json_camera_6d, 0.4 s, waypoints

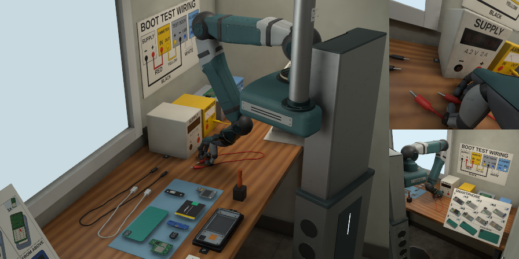R 34 126 1850, -31 91 27, -46 -39 79, 10, tips 18 29 106, 18 65 108, 6 43 74. Base. Camera 1755, -4 -89 -45
{"arm": {"position": [0.034, 0.126, 1.850], "rotation": [-0.828, -0.124, -0.546, -0.465, -0.393, 0.794], "gripper": 0.010, "thumb": [0.018, 0.029, 0.106], "index": [0.018, 0.065, 0.108], "middle": [0.006, 0.043, 0.074]}, "base": [0.000, 0.000, 0.000]}

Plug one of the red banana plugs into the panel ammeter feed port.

{"arm": {"position": [0.034, 0.129, 1.852], "rotation": [-0.830, -0.122, -0.545, -0.463, -0.395, 0.794], "gripper": 0.002, "thumb": [0.018, 0.033, 0.106], "index": [0.018, 0.057, 0.108], "middle": [0.006, 0.043, 0.074]}, "base": [0.000, 0.000, 0.000]}
